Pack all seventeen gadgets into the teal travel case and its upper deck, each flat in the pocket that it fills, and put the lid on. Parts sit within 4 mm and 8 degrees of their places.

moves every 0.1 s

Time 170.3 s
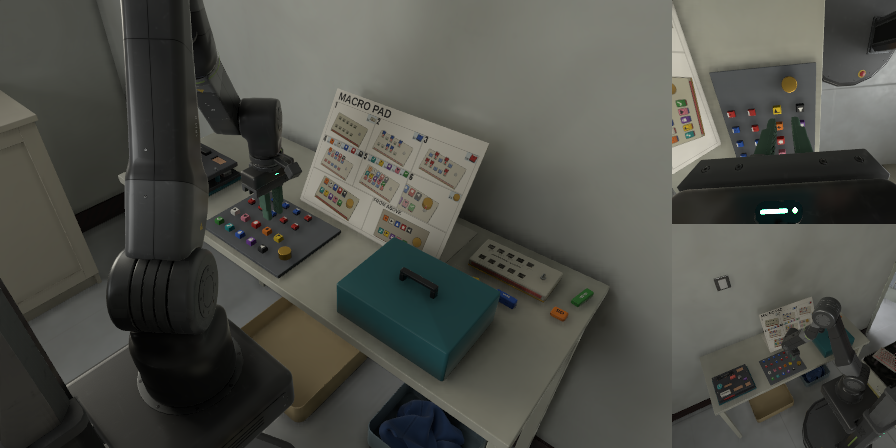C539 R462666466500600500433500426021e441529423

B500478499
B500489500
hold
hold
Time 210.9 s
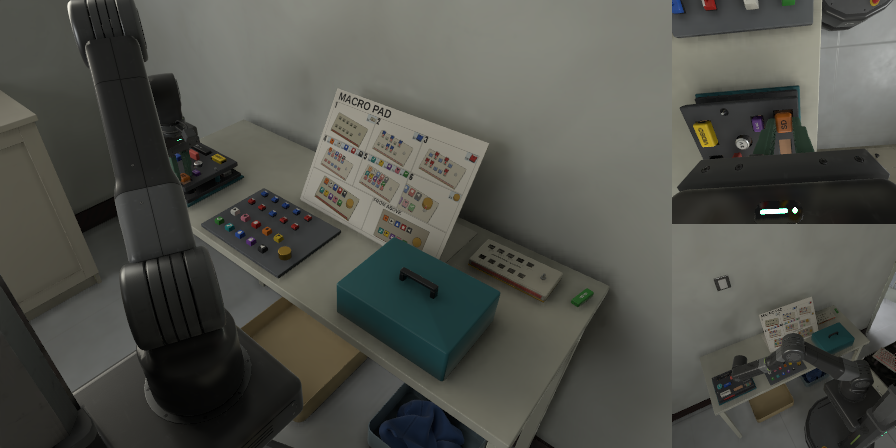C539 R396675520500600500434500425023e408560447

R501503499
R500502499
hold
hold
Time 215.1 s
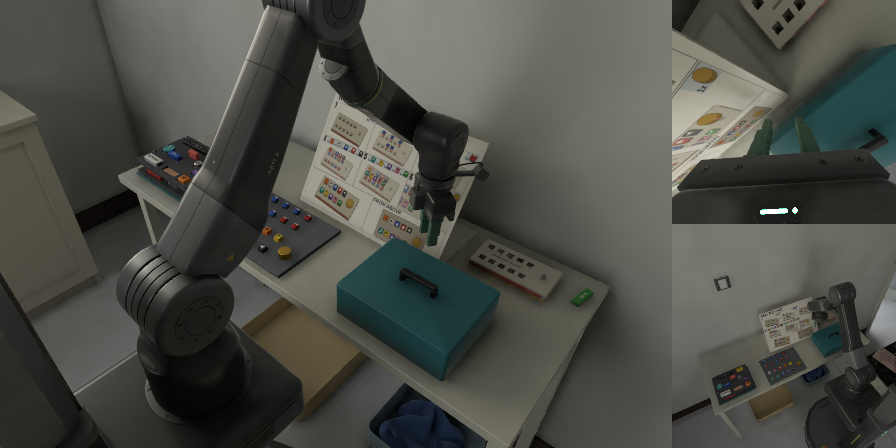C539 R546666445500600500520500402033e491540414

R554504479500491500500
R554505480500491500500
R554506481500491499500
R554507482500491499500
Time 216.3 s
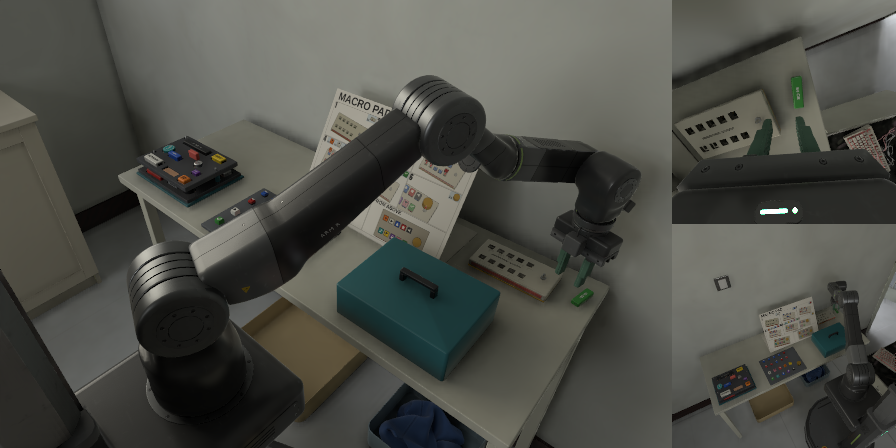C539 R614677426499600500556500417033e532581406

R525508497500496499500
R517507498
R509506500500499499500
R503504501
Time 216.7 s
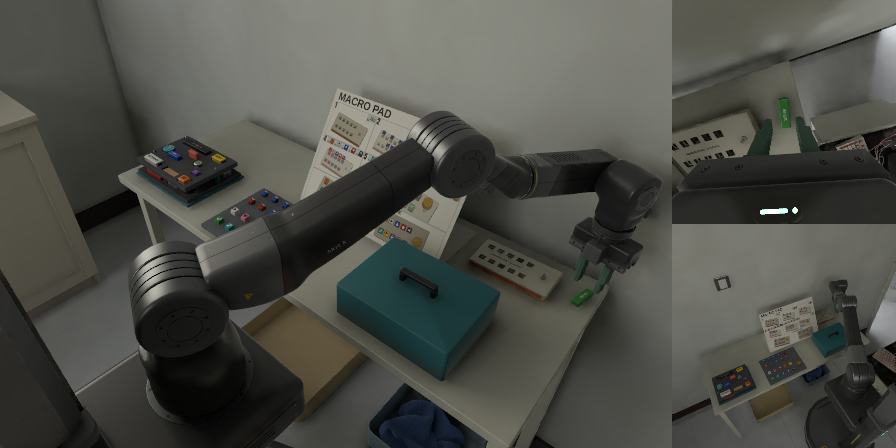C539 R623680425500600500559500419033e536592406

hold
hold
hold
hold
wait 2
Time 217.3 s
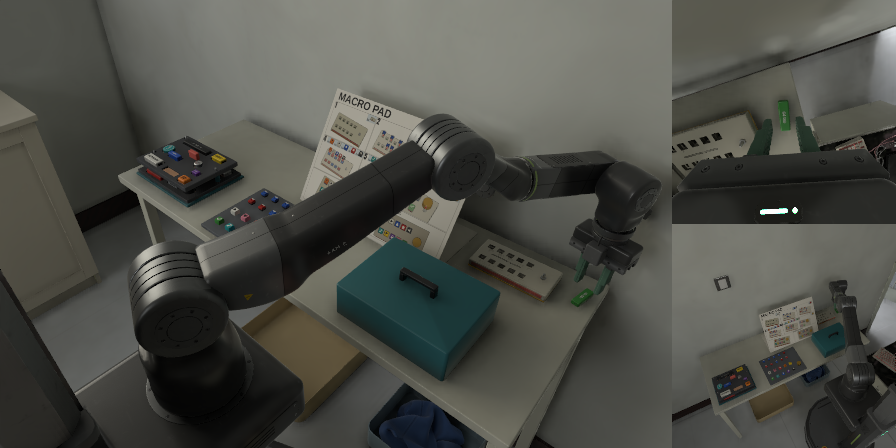C539 R623681425500600500559500419033e537593406

R497499500
hold
R498498501
hold
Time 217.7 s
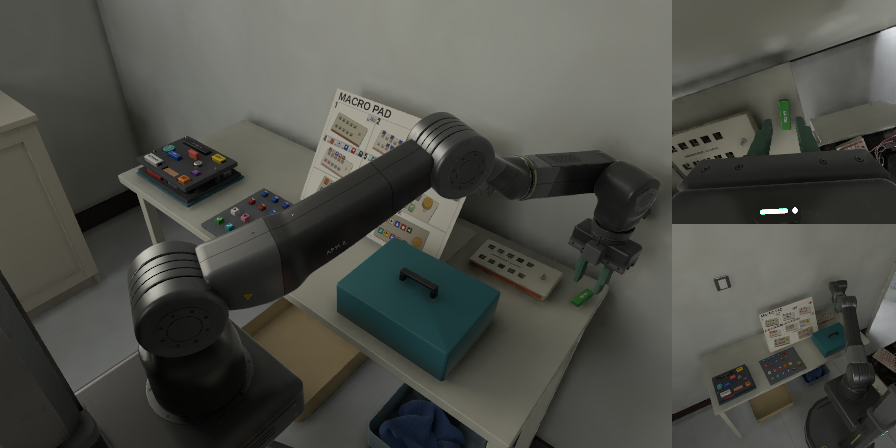C539 R623681426500600500559500419033e536592406

hold
R499507499
R499514498
R499516498
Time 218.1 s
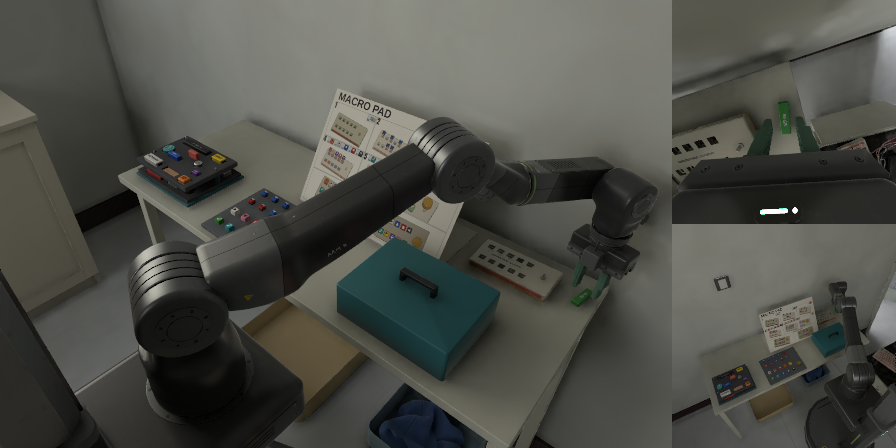C539 R623685425500600500559500419033e537594406

R499512499
R499509500
R499506500
hold
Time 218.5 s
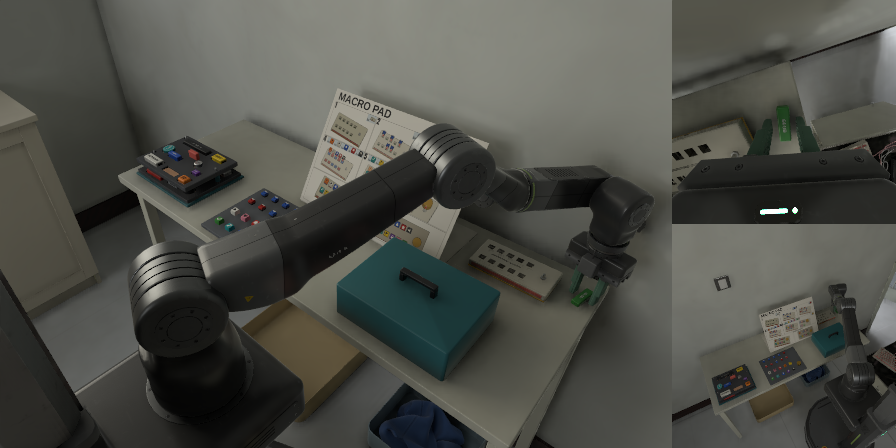C539 R623689425500600500559500419033e538597406

hold
R499498500500500500467
R499499500
hold
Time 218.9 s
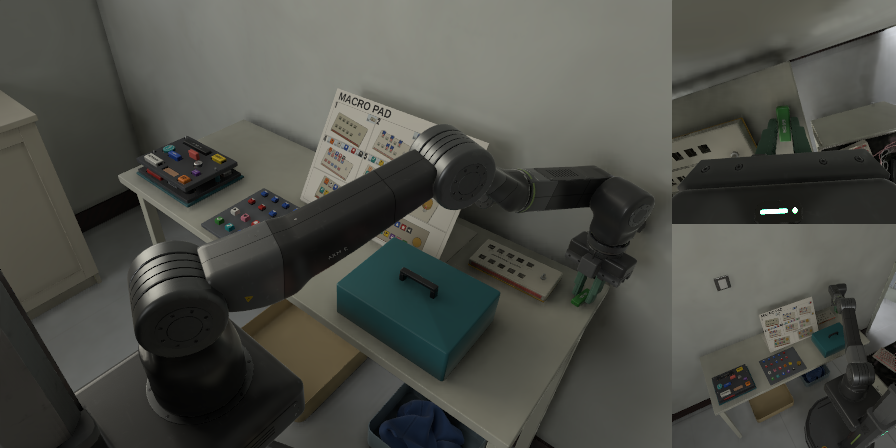C539 R623689425500600500559500419017e538598406

hold
hold
hold
R498491500
R495482500
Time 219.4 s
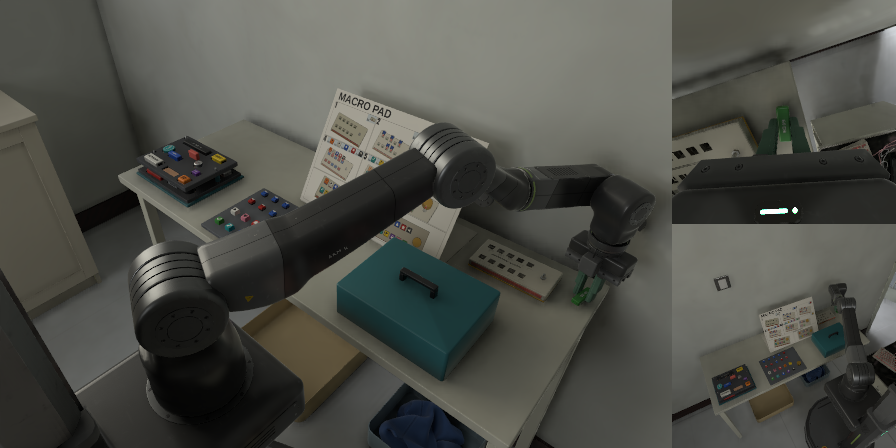C539 R623687425500600500559500419017e538597406

R484472502500502500500
R471469504500504500500
R457471507500506500500
R447478509500508500500
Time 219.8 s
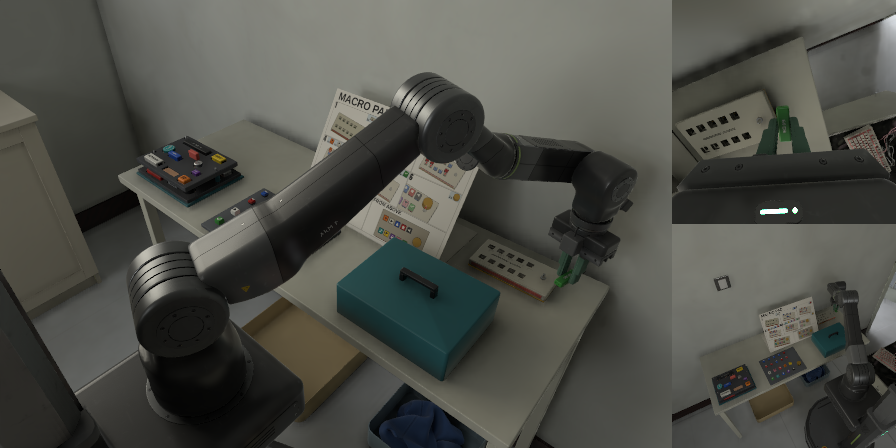C539 R609675427500600500553500415017e530578407

R443483512500509500500
R442486513500509501500
R442489515500508501500
R443489517500508501500
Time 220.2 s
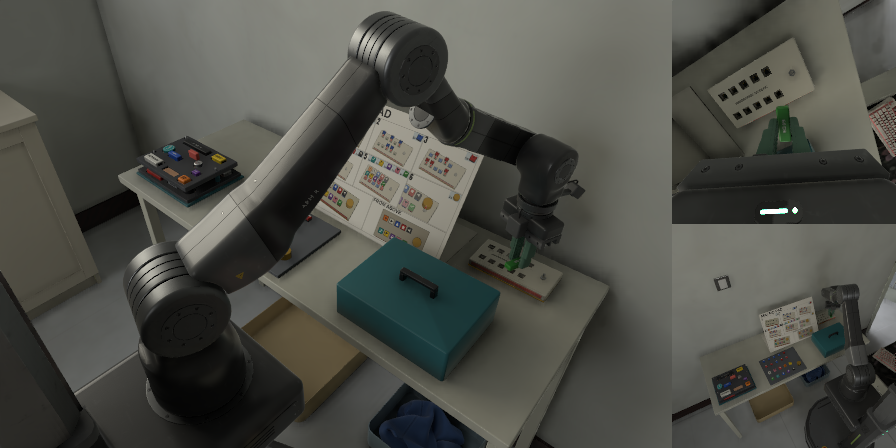C539 R585670433500600500542500409017e516558409

R443489518500509500500
R443489518500509500500
R443491519500509501500
R444492521500509501500
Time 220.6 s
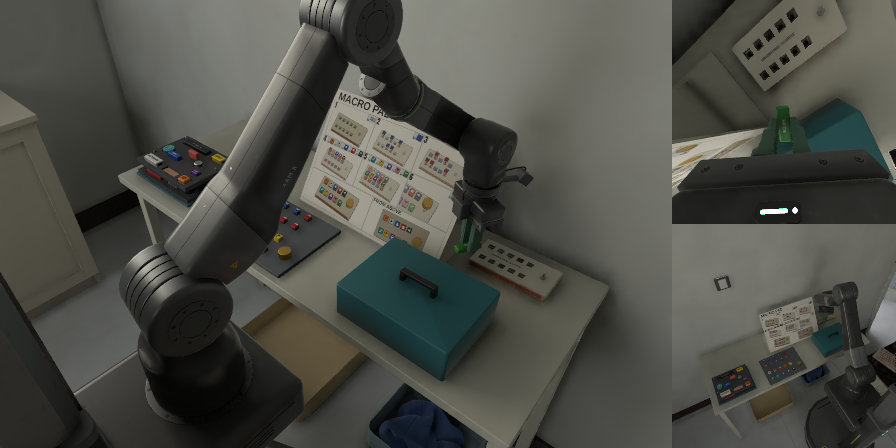C539 R561666441500600500529500404017e501546412

R445494522500508500500
R444494522500508500500
R444496522500509501500
R445498523500509501500
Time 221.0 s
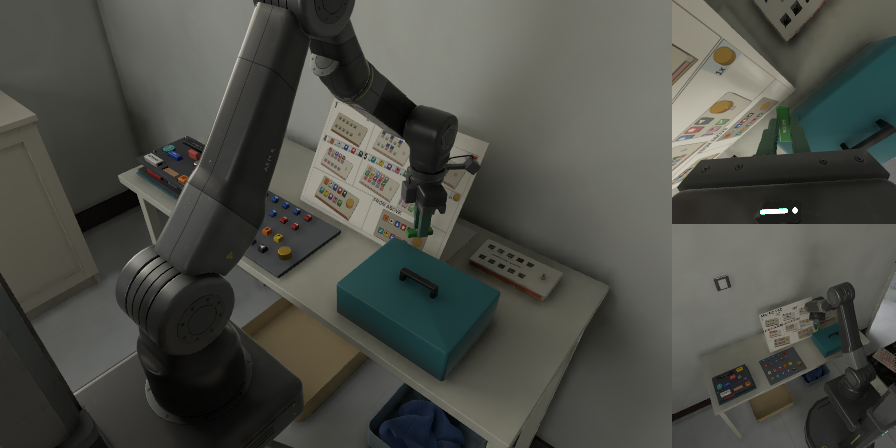C539 R537664451500600499517499401017e486538415

R445499523501509500500
R445499524501509500500
R445500524500509501500
R446501525500508501500
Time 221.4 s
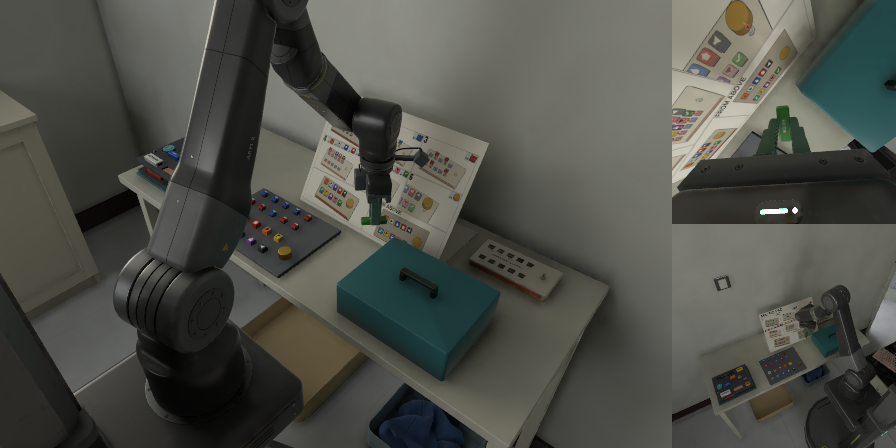C539 R513665461500600499503499400017e473535419

R446501525500508500500
R446500525501509500500
R446500525501509500500
R447500526501509501500
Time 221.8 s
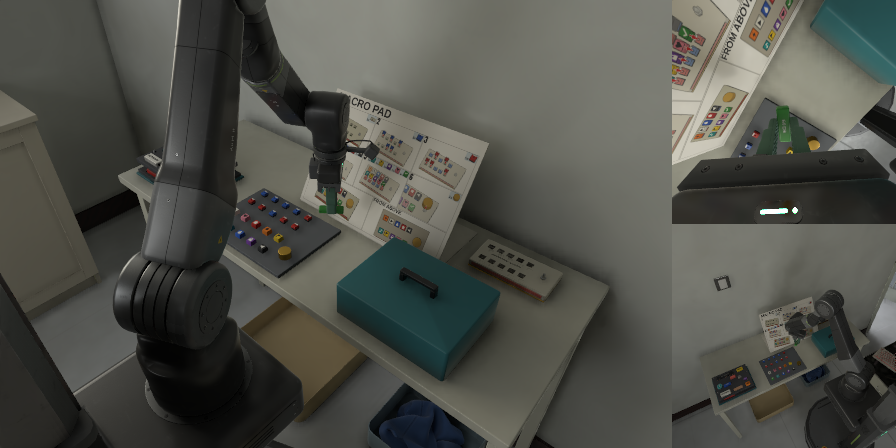C539 R490665472501600500490500400017e460534423

R447501526500509501500
R447500526500509501500
R447500527501509500500
R447500527501508500500
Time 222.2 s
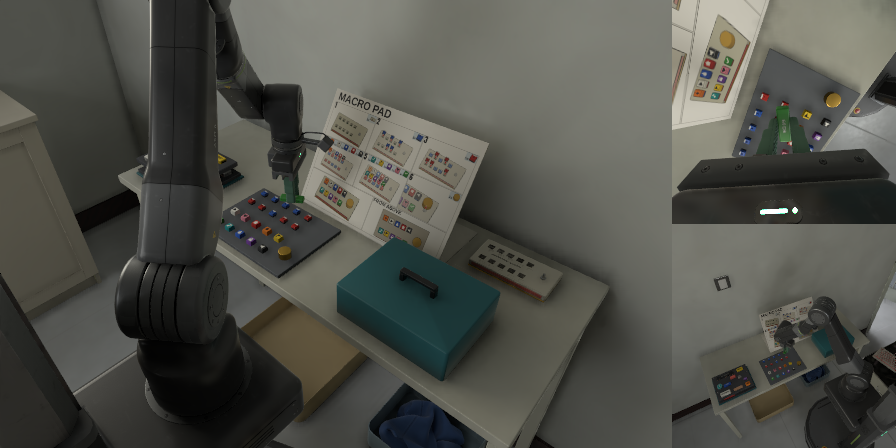C539 R468666484501600500477500403017e448535428

R448501527500508501500
R448500527500509501500
R448500528501509501500
R448500528501509500500
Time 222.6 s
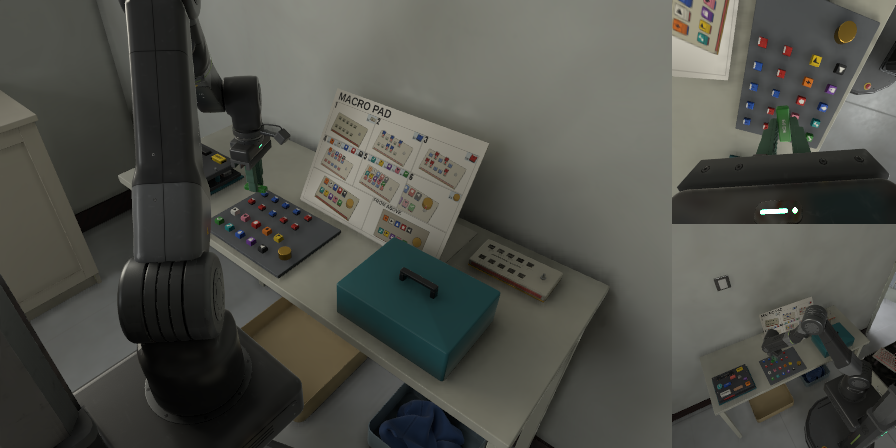C539 R445666496500600500465500406017e436539433

R448501528500509500500
R448501527500509501500
R449500528501508501500
R449499528501508501500
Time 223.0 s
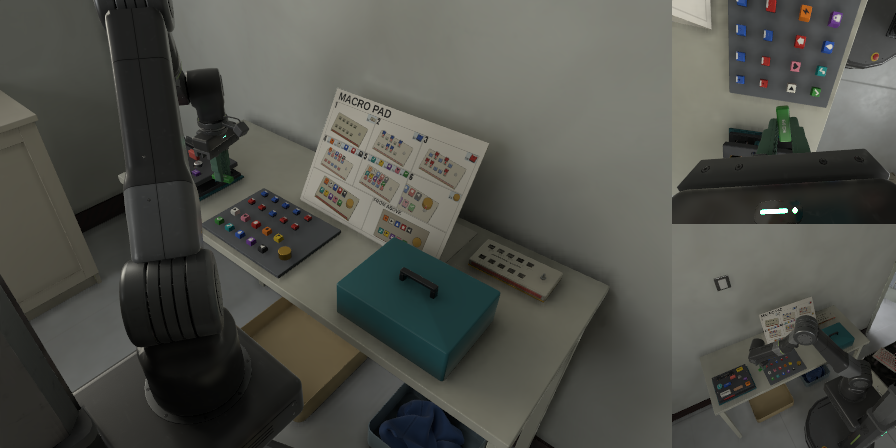C539 R423666508500600500453500412017e424545438

R448500528500509500500
R449501528500509500500
R450501528501508500500
R453501526501508501500
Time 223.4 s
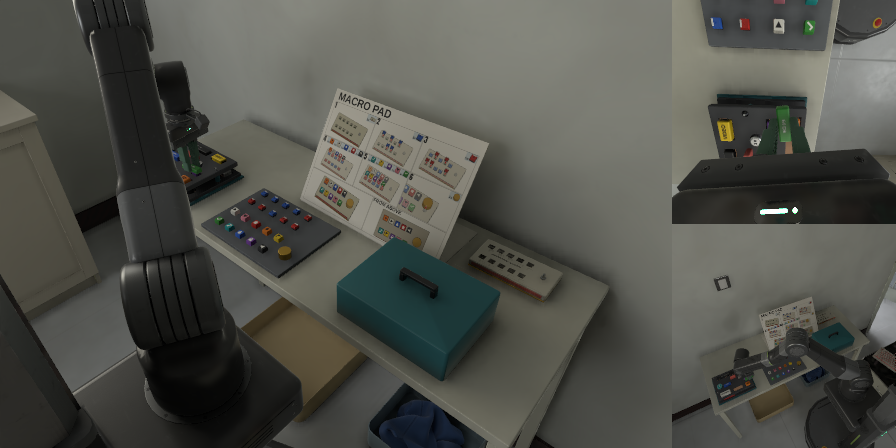C539 R401667520501600500442500419017e413555444

R459502523501507501500
R465503520500506501500
R472504516500505500500
R479506512501504500500
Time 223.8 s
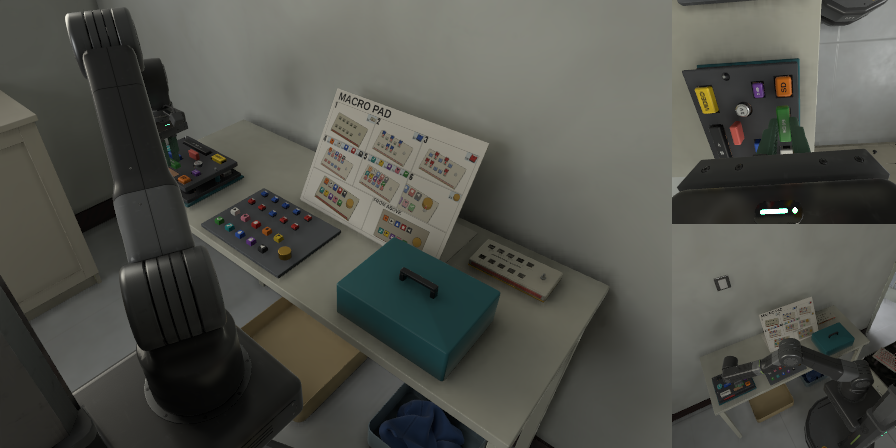C539 R387669529500600499435500424017e405565449

R487506507
R494504503
R498502500500501500500
R500500499
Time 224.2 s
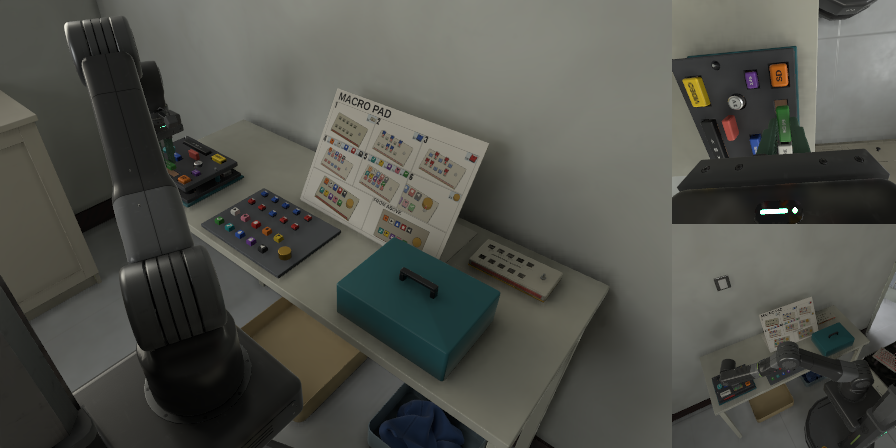C539 R384671530500600500434500425017e402569450

hold
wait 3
R502499499
R502499498
hold
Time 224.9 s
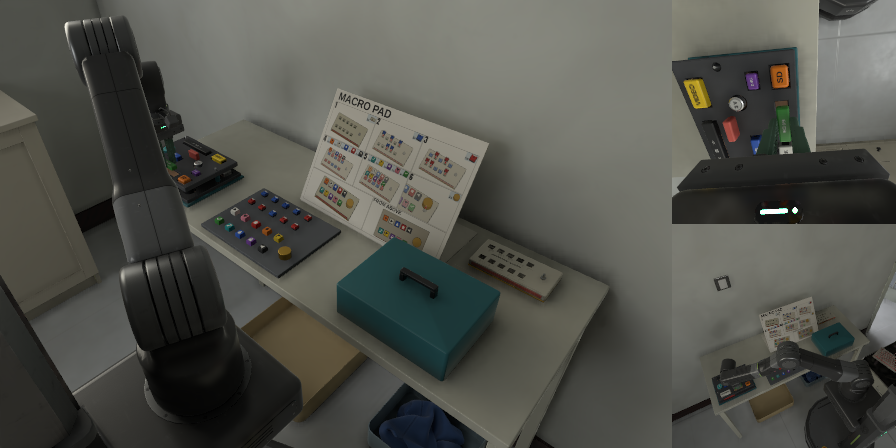C539 R384671530500600500433500425017e403568450

hold
hold
R500504500
R501509501
R501510500
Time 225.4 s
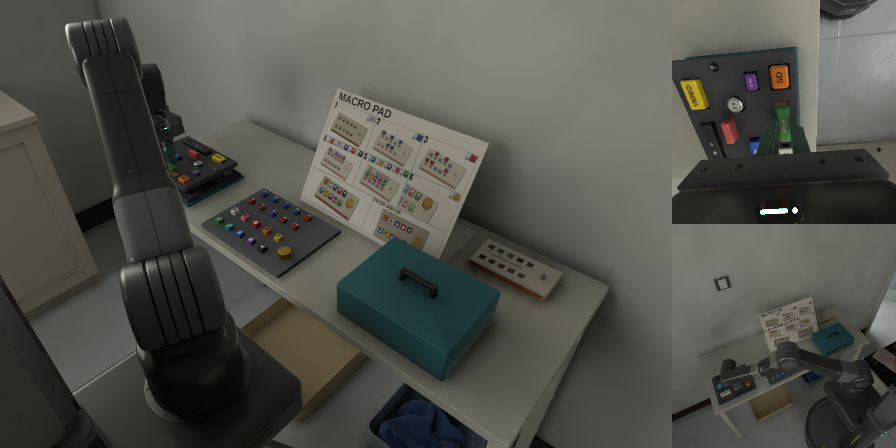C539 R384673530500600500434500425017e402570451

R501507499
R500505499
R500504499
hold
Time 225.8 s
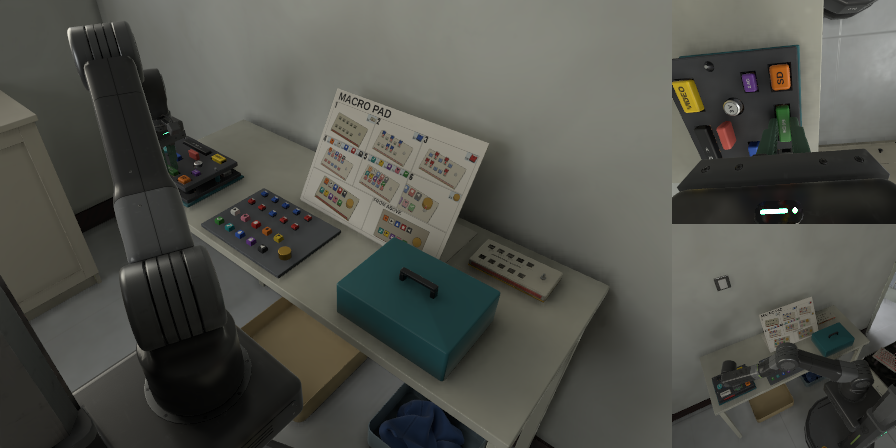C539 R384676530500600500433500425017e402571452

R500500499
hold
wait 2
R501500499500499500510
R501500499500499500507
